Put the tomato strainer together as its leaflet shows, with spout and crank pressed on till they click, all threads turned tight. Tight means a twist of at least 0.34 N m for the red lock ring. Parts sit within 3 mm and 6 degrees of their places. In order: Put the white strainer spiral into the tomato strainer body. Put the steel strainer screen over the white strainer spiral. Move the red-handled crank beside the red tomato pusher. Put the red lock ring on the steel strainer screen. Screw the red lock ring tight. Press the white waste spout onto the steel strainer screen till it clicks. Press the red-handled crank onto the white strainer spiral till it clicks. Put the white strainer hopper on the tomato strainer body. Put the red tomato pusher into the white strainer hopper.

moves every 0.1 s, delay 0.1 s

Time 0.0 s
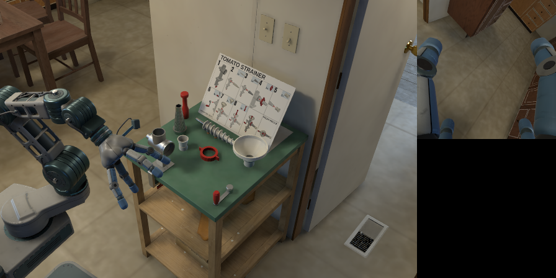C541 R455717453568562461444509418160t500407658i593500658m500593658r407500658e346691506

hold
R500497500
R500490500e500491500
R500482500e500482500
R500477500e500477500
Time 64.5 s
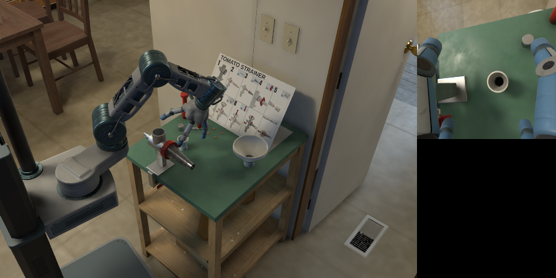C541 R475774586454586521588548494160t500407657i593500658m500594657r407500658e456681544

R483455477507505494500
R475464468507505494500
R468479461507505494500
R466496459507505495500
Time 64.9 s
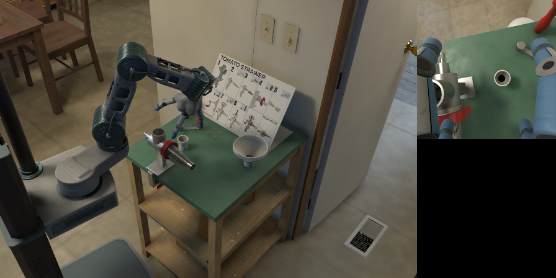C541 R470756577465588533592539492160t500407657i593500658m500594657r407500657e438669535

R469515463507505495500
R478528471506504496500e477497501
R490530486504503497500e498500504
R500522500e508502503
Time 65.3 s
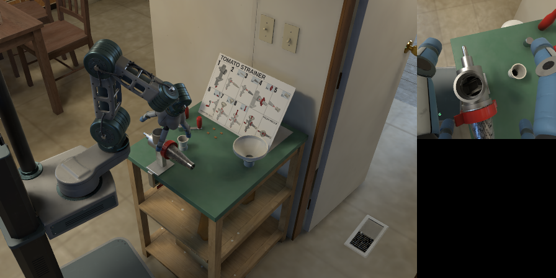C541 R459760562476586545594533488160t500407657i593500658m500594657r407500657e419665532

R507504508498499501500
R511488514496497503500
R515480520494496504500
R519482524493495505500r501500501
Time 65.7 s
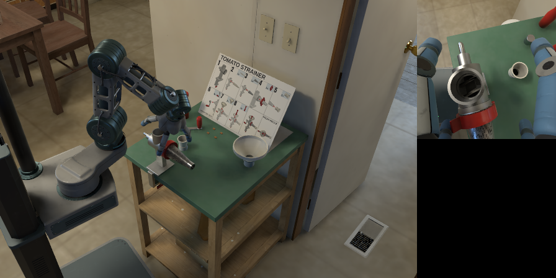C541 R460763565475586545594533489160t500407657i593500658m500594657r405500657e423666533

R522490527494495505500
R523501529495496505500r502500501
R522512528495496505500r503500502
R519520525495496505500r504500502
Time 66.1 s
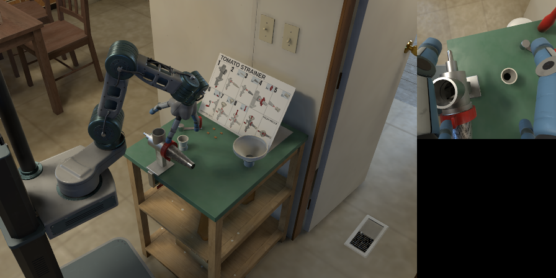C541 R468758575465588534591539491160t500407657i593500658m500594657r404500657e435669536

R515527520495496505500
R510532515496496505500r505500502
R504535508497496504500
R500531503497497503500
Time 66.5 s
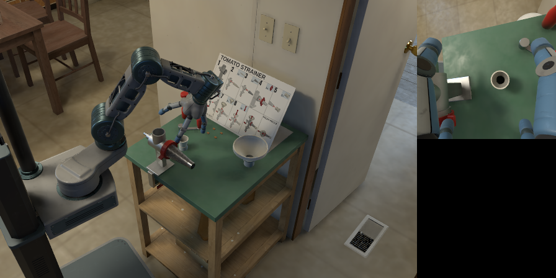C541 R475769584456587524588547493160t500407657i593500658m500594657r406500658e452678543

R500518502
R502501503
R504480502503502497500r501500500
R502463498505504495500r499500499
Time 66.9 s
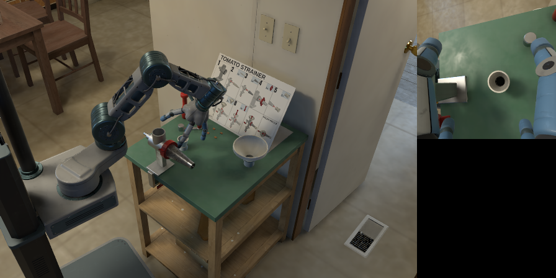C541 R475777585453586520587549494160t500407657i593500658m500594657r408500659e457683546

R494454488506505494500r498500499
R484455477507505494500
R475464467508505494500
R468478460507505494500
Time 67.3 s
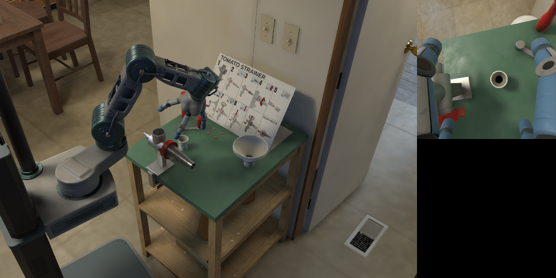C541 R473760581462588530591542492160t500407657i593500658m500594657r407500658e444672539

R466496458507505495500
R469513463507504495500e458493498
R478527473506504496500
R487531486504503497500
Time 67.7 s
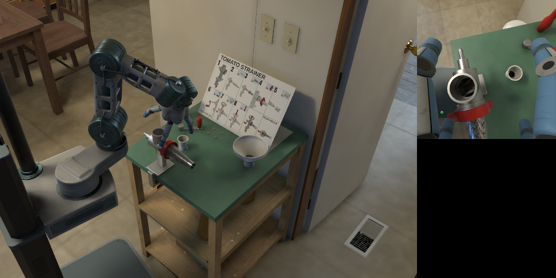C541 R461757565473586543593534489160t500407657i593500658m500594657r407500658e421665533

R500522497
R508506507
R511488515496498502500
R514478520493496504500
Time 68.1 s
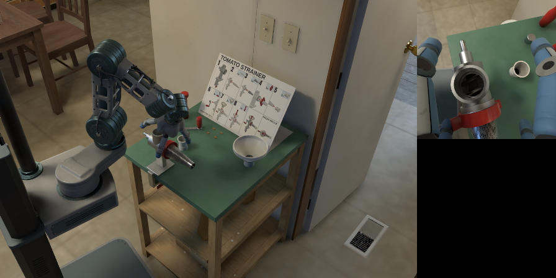C541 R459765563477585547594532488160t500407657i593500658m500594657r405500657e422666533

R519481525493495505500
R522490528494495505500r504500501
R523501529494495506500
R522510528495495506500r504500501
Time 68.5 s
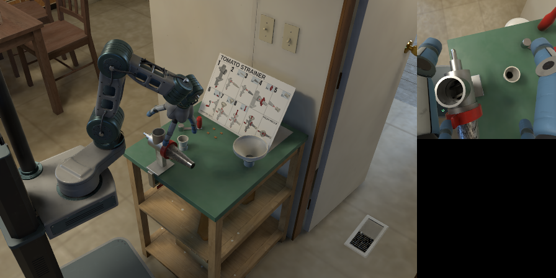C541 R466758572468588536592537490160t500407657i593500658m500594657r405500657e430668535

R519520525496495505500r503500502
R515527521496496504500r503500502
R510532515496496504500r503500502
R505534509496496504500
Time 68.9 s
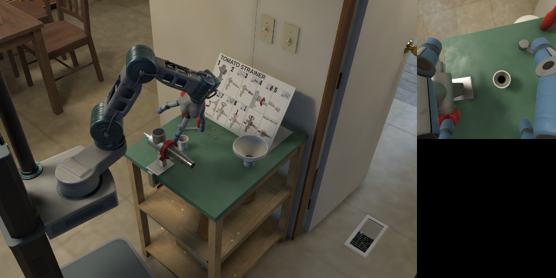C541 R474765583458587526589545493160t500407657i593500658m500594657r406500657e448676541

R500530503497497504500
R497523500498498503500
R497512499499499501500
Rr501500500
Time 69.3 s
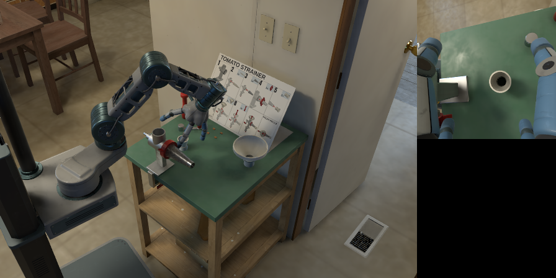C541 R474778585451585519586550495160t500407657i593500658m500594657r408500658e457684546

hold
Rr499500499
R502497500r498500499
R505489503501501498500
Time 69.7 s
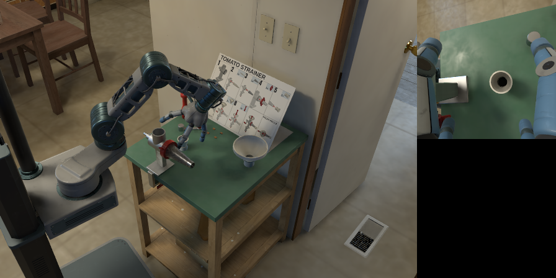C541 R474779584452585519586550495160t500407657i593500658m500594657r409500658e457684546

R506477504503503496500
R501462498505504495500
R494454488506505494500
R485455476507505494500e455472480
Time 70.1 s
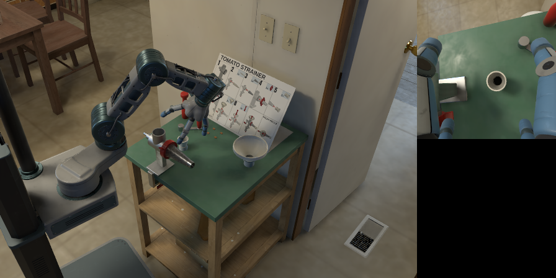C541 R476770585457587524589546494160t500407657i593500658m500594657r407500658e452679543

R475464468507505494500
R467479461507505494500
R466496459507505495500
R470515462507504496500
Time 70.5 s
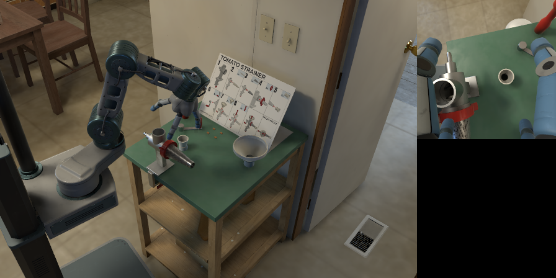C541 R467755573468588536592537491160t500407657i593500658m500594657r407500658e430667535

R478528471506504496500
R489530486504503497500
R500521499502502498500
R508503508498499501500
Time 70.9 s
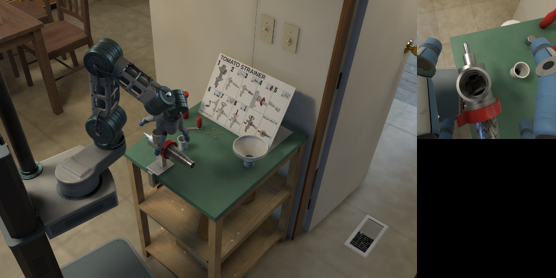C541 R458763562477585547594532488160t500407657i593500658m500594657r407500658e420665533

R511487515495497503500
R515480521494496504500
R518482524493496505500
R522491527494495505500
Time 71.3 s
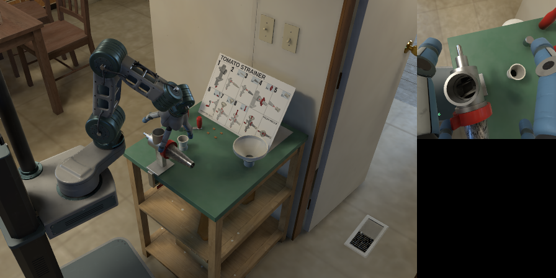C541 R462760567473587542593534489160t500407657i593500658m500594657r405500657e424666534

R523501529495495505500
R522512528495496506500r502500501
R519520524495496505500
R514526519496496504500
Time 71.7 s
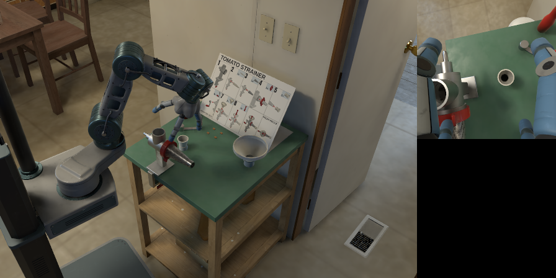C541 R471760578463587531591541492160t500407657i593500658m500594657r405500657e440671538

R510527514497497504500r503500501
R505523508497498503500r503500501
R502518504498498502500r503500501
R500515502500498501500
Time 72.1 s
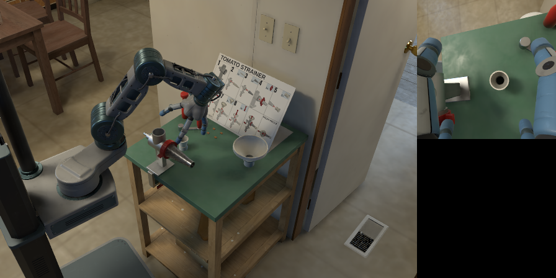C541 R475770584455587523588547493160t500407657i593500658m500594657r405500657e453679544

R500515501501499501500r504500502
hold
R499505500
Rr505500502
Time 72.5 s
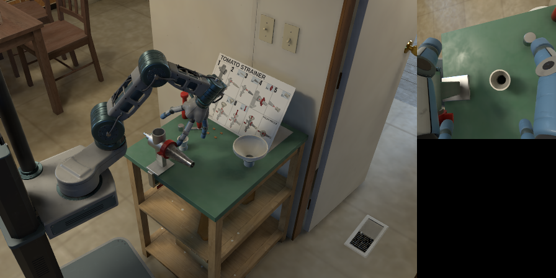C541 R475774585453586518587549493160t500407657i593500658m500594657r405500657e456682546

hold
R499500501t500509500i492500500m500491500r511500501
R501489502507501497500t500512500i488500500m500487500r514500501
R503475502507502496500t500512500m500488500r514500501
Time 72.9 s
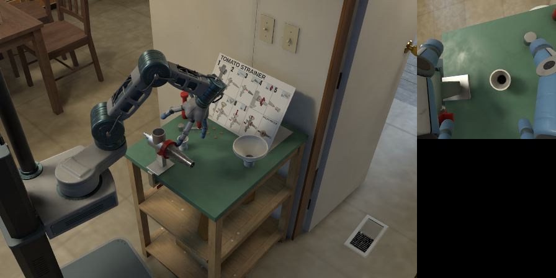C541 R475774585453587518587549493158t500412658i589500658m500589658r408500657e456682546

R503459502505502497500t500511500i490500499m500489500r512500500
R502454500t500512500i490500500m500489500r511500500
R500462500501499498500t500511500i489500500m500489500r511500500
R498477500499497495500t500511500i489500500m500489500r511500500
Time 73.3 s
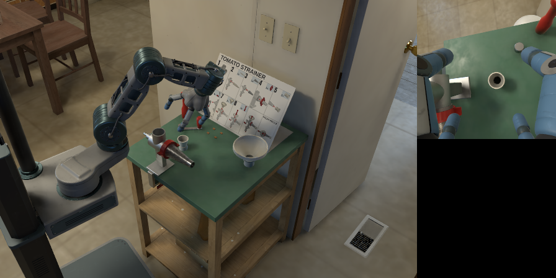C541 R476758586458588524589545494129t500427658i576500658m500575658r425500658e453677542

R496494503497494491500t500512500i489500500m500489500r511500500e474492511
R495506504495491488500t500512500i489500500m500489500r511500500e459492520
R493513504494490486500t500512500i489500500m500489500r511500500
R493515502493490484500t500510500i489500500m500489500r511500500
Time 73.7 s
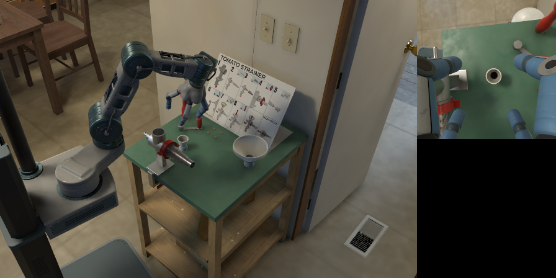C541 R475756587468594516595532501102t500442658i563500658m500562658r438500658e443674545

R494516501493490483500t500505500i489500500m500489500r511500500
R494515502493489482500t500503500i495500500m500495500r505500500
R494516502492489482500i495500500m500496500r505500500
R494516502492490482500t500505499i496500499m500496499r504500499
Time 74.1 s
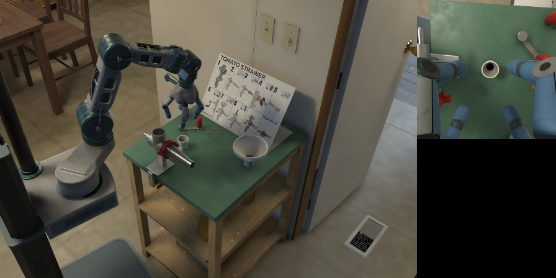C541 R473764588489599505599510514084t500449658i553500658m500552658r448500658e424670552

R494516503492490483500t500501500i498500500m500499500r502500500
R493516502492490483500i499500500m500499500
R493517502493489482500
R493517502493489482500
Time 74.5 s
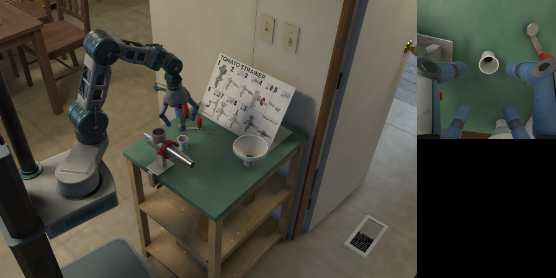C541 R471771589513599495595489528081t500451658i551500658m500550658r450500658e413669557

R494516502493490483500
R494517503493490483500
R494517503493489483500
R493517502493489483500
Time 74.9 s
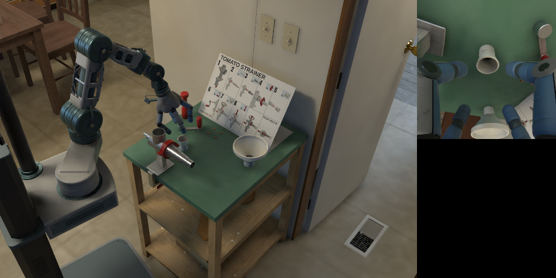C541 R470778590538592490585470544081t500450658i551500658m500550658r450500658e405670561

R493517502493490483500
R494517502494491485500
R495513502495492488500
R497509501497495492500
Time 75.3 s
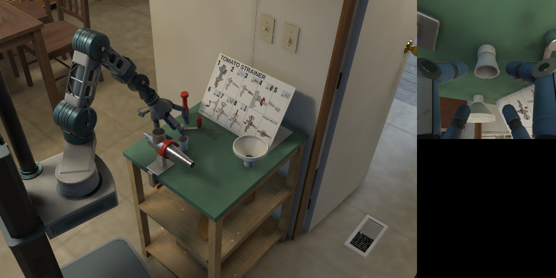C541 R468785591558581489569458558081t500450658i550500658m500550658r450500658e401674570

R499504500499497495500
hold
hold
hold
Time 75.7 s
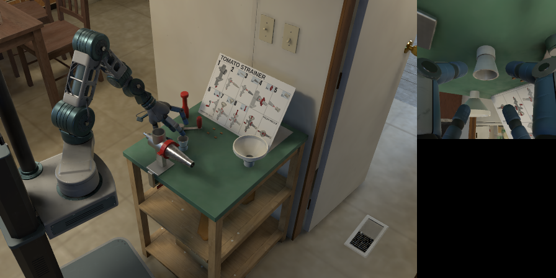C541 R467786591563577491564455562081t500450658i550500658m500550658r450500658e400676574

R506507499
R512515497499501500500
R518522497
R519524497
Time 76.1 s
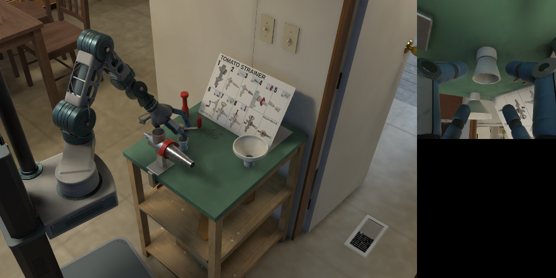C541 R471790590563577489565455562081t500450658i550500658m500550658r450500658e403678576

R517520497
R512514497
R505507499
hold
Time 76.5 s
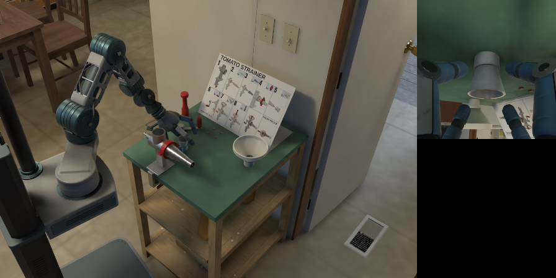C541 R477798589563577489565455562081t500450658i550500658m500550658r450500658e411684581

hold
hold
Rt500517500i490500501
hold
Ri489500501
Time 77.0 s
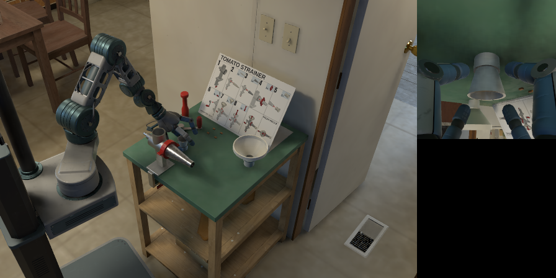C541 R477798589563577489565455562073t500458658i546500658m500550658r450500658e412684581

Ri488500500
Ri488500499
Rt500502500i487500498
Rt500503499i485500497
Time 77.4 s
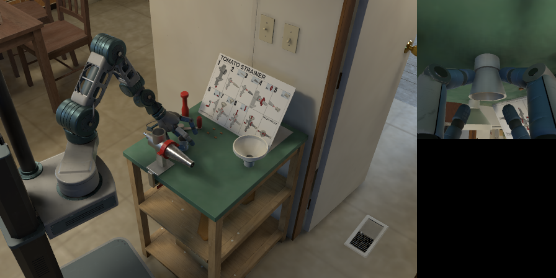C541 R477798589563577489565455562065t500466658i536500659m500550658r450500658e412684581

Rt500505498i485500496
Rt500507497
Rt500509497
Rt500510496
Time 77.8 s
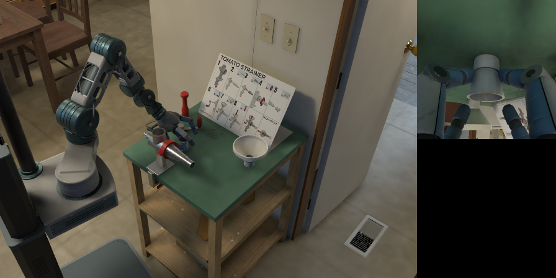C541 R477798589563577489565455562065t500466658i534500659m500550658r450500658e412684581

hold
R500498500
R500487500
R500476500
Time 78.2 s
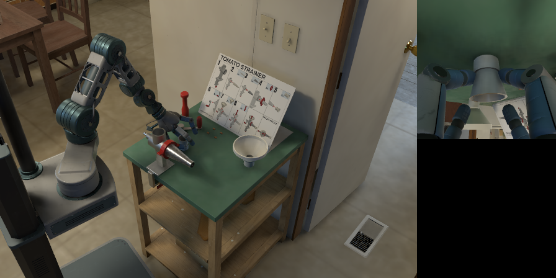C541 R477797589563577489565455562063t500468656i535500660m500550658r450500658e412684581

R500471499
R501473499
R501484500
R500494500
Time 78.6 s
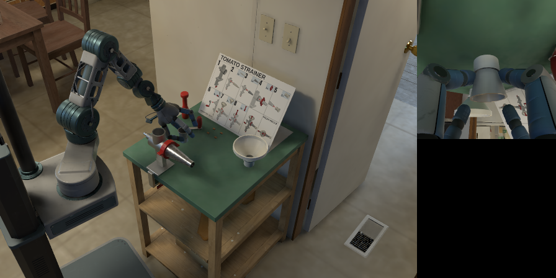C541 R477786589563577490565455562063t500468656i535500660m500550658r450500658e407677574

hold
hold
R507496495503500503500
R514492489506501507500
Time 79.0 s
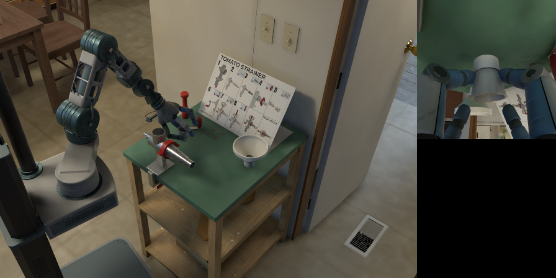C541 R477785589563577490565455562063t500468656i535500660m500550658r450500658e407676573

R523487480509502511500
R528485476511502514500
R529485473513502515500e519488459
R528488472513502516500e521492464
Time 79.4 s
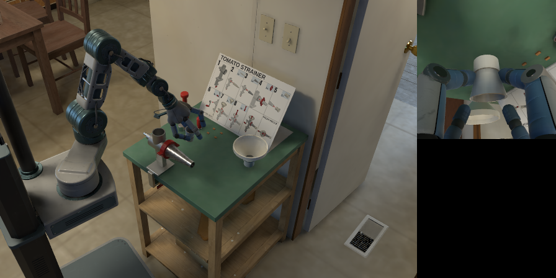C541 R487780581549587499574459554063t500468656i535500660m500550658r450500658e413670560

R524492471513501516500
R522496470514501515500
R521498470514502515500
R518500470514502516500
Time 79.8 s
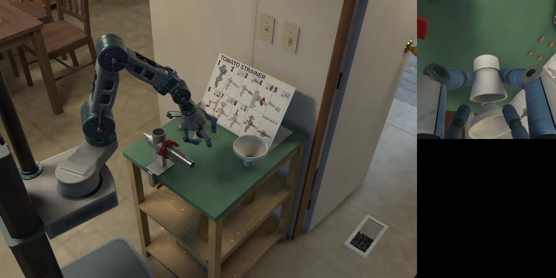C541 R496777570529594515583467545063t500468656i535500660m500550658r450500658e423668546

R517502470514502516500
R517503469514502515500
R515503469514502515500
R514504469514502515500
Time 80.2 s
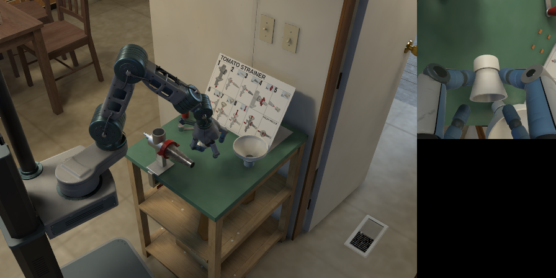C541 R502778558509594533591479537063t500468656i535500660m500550658r450500658e440671534

R512505468513502516500
R510505468513501516500
R507505467514502515500
R504505466514502515500
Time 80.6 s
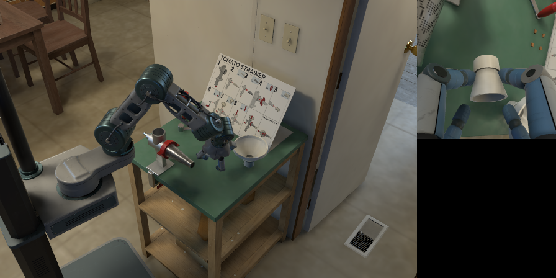C541 R506780545489586550595494532063t500468656i535500660m500550658r450500658e459678517

R499505464514502515500
R495505463514502515500
R490505463514502515500
R487505465513502515500
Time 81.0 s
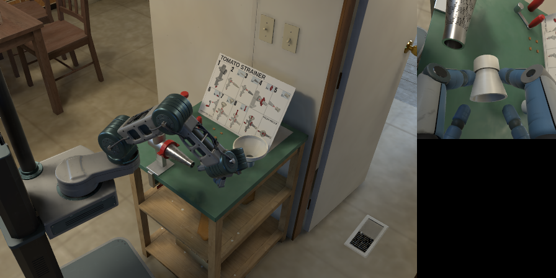C541 R505781531474571565595508529063t500468656i535500660m500550658r450500658e474690495

R486504474511502512500
R485503485508501509500
R484502499
R486501508502500502500e495492502
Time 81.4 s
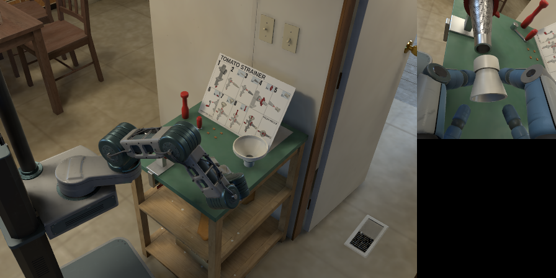C541 R499782521465557575594519529063t500468656i535500660m500550658r450500658e480701477

R491500508
hold
R500500499
hold
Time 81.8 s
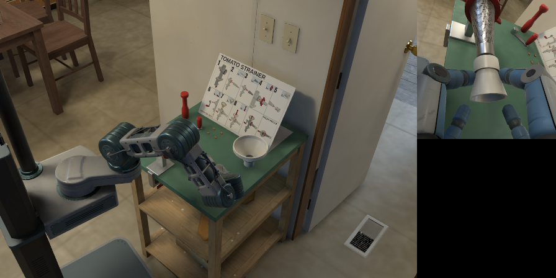C541 R496782523465556575594520529063t500468656i535500660m500550658r450500658e479699478

hold
R498500502
R497500503
R496500504
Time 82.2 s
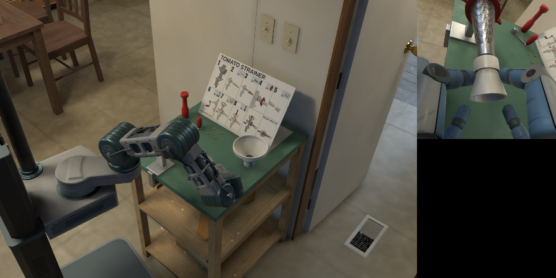C541 R495782524465556575594520529063t500468656i535500660m500550658r450500658e478699478

R496500504
R495500505
R495499504
R496499504
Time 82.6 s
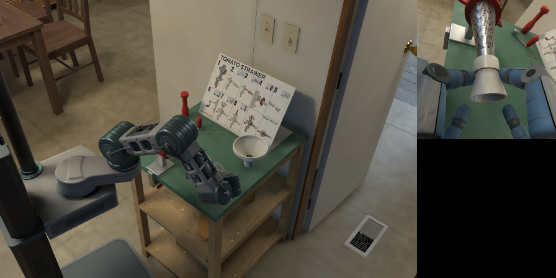C541 R494782526465556575594520529063t500468656i535500660m500550658r450500658e478698480

R496500504
R497500503
R498500501
hold
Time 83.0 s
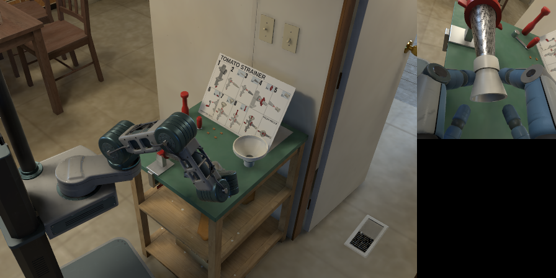C541 R492782527465556575594520529063t500468656i535500660m500550658r450500658e477696481

hold
R497500503
R495500505
R493500506
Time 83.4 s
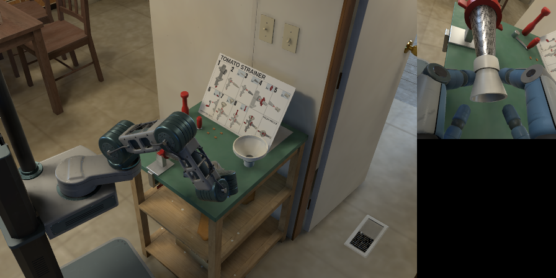C541 R492782527465556575594520529063t500468656i535500660m500550658r450500658e476696481

R492499508t500499502
R492499508t500497503
R492500508t500496504
Rt500497504
